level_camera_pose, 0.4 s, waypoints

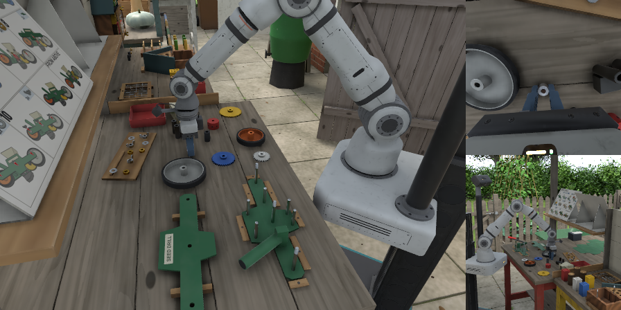R -137 553 823, 0 100 0, -22 0 98, 21. Base. Camera 568, 0 57 82, 100 0 0
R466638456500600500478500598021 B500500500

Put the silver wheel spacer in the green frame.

R467622453500600500478500598000
